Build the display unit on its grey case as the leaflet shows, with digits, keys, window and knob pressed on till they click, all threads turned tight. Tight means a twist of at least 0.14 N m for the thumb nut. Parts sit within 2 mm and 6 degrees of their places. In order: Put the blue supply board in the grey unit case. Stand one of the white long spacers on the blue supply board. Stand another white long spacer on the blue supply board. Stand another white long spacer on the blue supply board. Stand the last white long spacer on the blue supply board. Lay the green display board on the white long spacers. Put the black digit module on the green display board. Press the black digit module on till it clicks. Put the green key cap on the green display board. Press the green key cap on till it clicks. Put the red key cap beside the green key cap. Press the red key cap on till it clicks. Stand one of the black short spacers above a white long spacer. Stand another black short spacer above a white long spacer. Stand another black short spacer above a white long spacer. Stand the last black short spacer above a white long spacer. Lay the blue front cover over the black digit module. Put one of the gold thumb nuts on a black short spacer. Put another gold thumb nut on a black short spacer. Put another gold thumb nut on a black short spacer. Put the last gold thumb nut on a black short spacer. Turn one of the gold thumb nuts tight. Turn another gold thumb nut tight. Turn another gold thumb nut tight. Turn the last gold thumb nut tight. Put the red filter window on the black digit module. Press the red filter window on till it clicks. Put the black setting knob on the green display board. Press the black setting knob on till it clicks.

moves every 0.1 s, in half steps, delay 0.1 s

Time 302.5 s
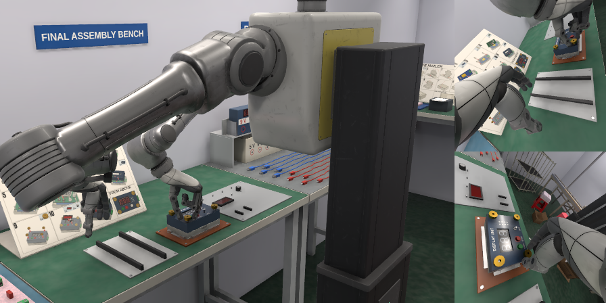C517 R470636551500600499598501521011t515532634i517571636m507547572r489544564e496547603 L417626517500600500498500400084t511499633i526399635m507399635r489457571e433553409

R502500500502432500500i500494500e477480466
R504498503502478500500t500502500i500495500
R504498501502522500500t500505498i500495498
R504498501500568500500t501511497i502490496m500500497r500501497
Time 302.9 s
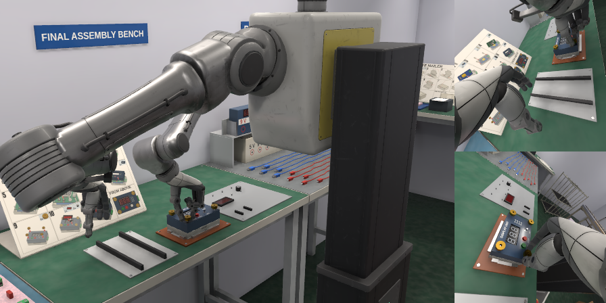C517 R470636551500600500587500550007t516534635i516566636m507547580r489543571e493544597 L417626517500600500498500400084t511499633i526399635m507399635r489457571e433553409

R502498500500598500500t501515495i502486495r500500497
R502498502500612500500t501514496i502488496m500500496r500500497e536524553
R502498500500614500500t501514496i502487496m500500497r500500497
R502496500498614500500t501514496m500500497r500500497
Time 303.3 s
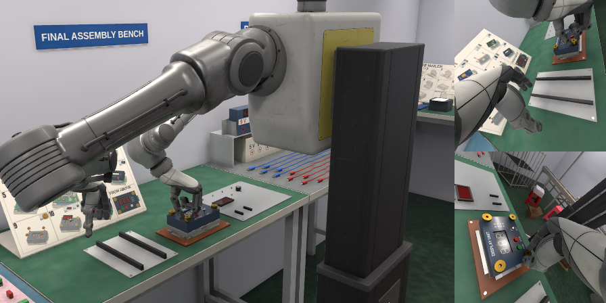C517 R471636551500600501599500489005t516536634i517565635m507548576r489543568e497548604 L417626517500600500498500400084t511499633i526399635m507399635r489457571e433553409

R502496500498616500500t501513496m500500497r500500497e566518578
R502498500498612502500t501513496m500500497r500501497
R502498500498604502500t501513496m500500497r500501497
R502498500498588502500t501513496m500500497r500501497e564512557
